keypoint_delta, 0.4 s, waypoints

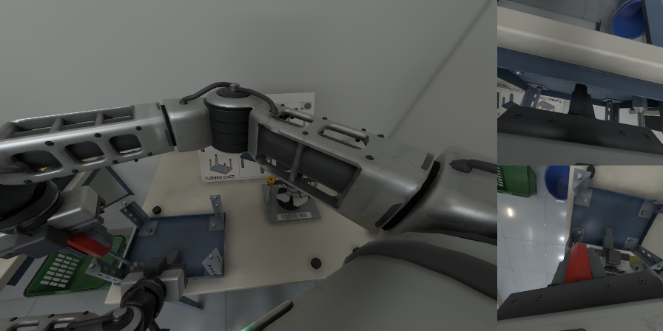R -286 321 109, -1 100 -1, 89 1 46, 29. L -194 480 134, -5 70 72, -100 0 -7, 0. Base. Head -26 46. Camera 498, 0 72 70, 100 0 0

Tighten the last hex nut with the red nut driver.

R499500500526501517477499490 L500503501499502497499502497 B500500500 E499499
